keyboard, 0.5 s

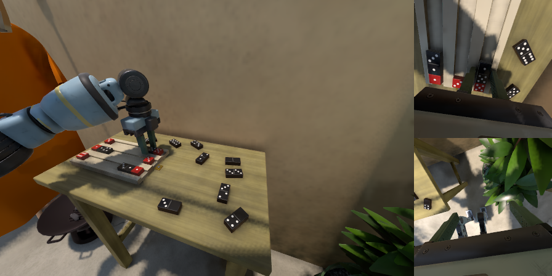R 290 123 65, 0 100 0, 92 0 -38, 110. L -201 265 397, -1 100 0, 32 0 95, 32. Base. Camera 297, 0 50 87, 100 0 0

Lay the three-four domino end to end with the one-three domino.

L> d27 r21 w8 i1 e6 j1 z12
